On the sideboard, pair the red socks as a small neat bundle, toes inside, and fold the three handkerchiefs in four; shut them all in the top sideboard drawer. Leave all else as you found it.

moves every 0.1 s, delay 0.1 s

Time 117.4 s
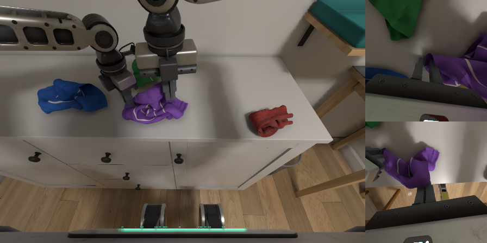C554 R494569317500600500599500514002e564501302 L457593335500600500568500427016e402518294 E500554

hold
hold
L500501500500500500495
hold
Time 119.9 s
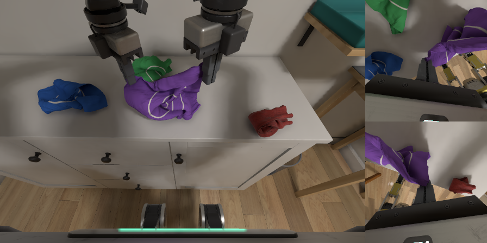C554 R518556318500600500583500556002e586499295 L469563327500600500568500427002e406503292 E500554

R520492503500492500500 L512479491
R520491503500492500500 L511480491
R518492502500493500500 L511480492
R511495501500496500500 L507488495
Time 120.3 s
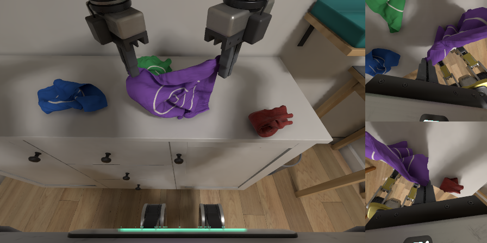C554 R526553319500600500575500566002e593500292 L474554323500600500568500427002e408499292 E500554

hold
L499500500
hold
L500500500
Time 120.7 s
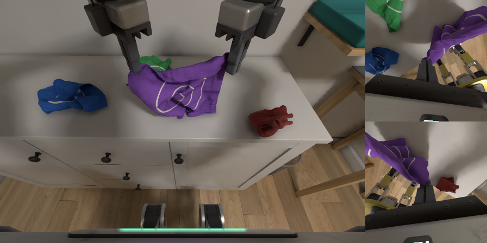C554 R529551320500600500573500568002e595500290 L475551322500600500568499427002e410497292 E500554

hold
hold
R503498498 L498498499
R507495497 L497495497
R508494496 L496493496
